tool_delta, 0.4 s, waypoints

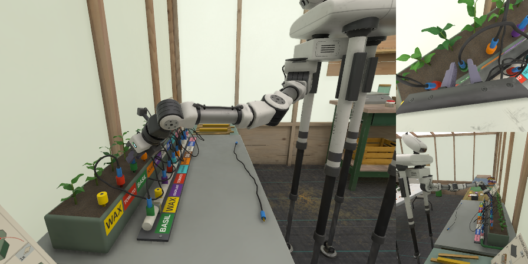R -217 255 591, -62 69 37, 51 0 86, 26. Base. Camera 413, -1 28 96, 100 2 0

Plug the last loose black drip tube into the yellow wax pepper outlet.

R511538348500500500504 B500500500
